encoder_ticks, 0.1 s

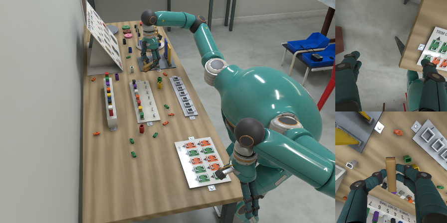R joints 116 132 -60 112 -63 106 76, 345 -487 899, 0 0 -100, -48 88 0, 14, tips 0 -15 145, 12 15 147, -12 15 146. L joints 135 110 -64 119 -60 112 -44, 388 361 915, -1 0 -100, 0 -100 0, 126, tips 0 75 145, 12 -74 147, -12 -74 147. Torso joints 230. Base. Camera 783 789 1640, -30 -73 -61, -92 39 0
3373,3548,1371,3324,1327,3250,2915,14,0,-15,145,12,15,147,-12,15,146,3584,3302,1316,3397,1361,3317,1545,126,0,75,145,12,-74,147,-12,-74,147,230,0,0,2048

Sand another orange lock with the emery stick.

3372,3546,1371,3323,1326,3250,2916,0,0,9,134,12,-5,139,-12,-4,137,3583,3301,1315,3396,1360,3317,1544,126,0,75,145,12,-74,147,-12,-74,147,230,5,31,2016
